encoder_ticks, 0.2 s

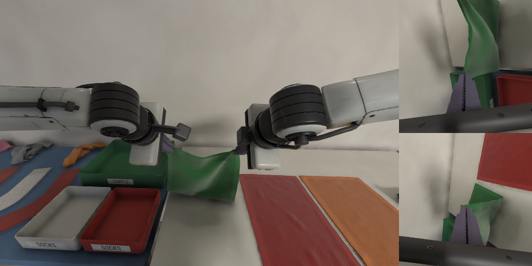R joints 139 31 -125 117 -105 57 2, 557 -119 1070, 73 4 -68, -68 3 -73, 1. L joints 120 35 -104 114 68 -69 -9, 567 91 1071, 72 -11 -68, -68 4 -73, 2. Torso joints 316. Base. Head 0 26. Camera 162 0 1317, 90 0 -44, 0 -100 0
3626,2399,630,3377,851,2698,2065,1,3413,2445,868,3340,2823,1265,1945,2,316,0,0,2048,2049,2341

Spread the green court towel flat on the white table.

3619,2404,629,3411,841,2706,2093,1,3403,2453,865,3375,2817,1255,1972,2,316,0,0,2048,2049,2342
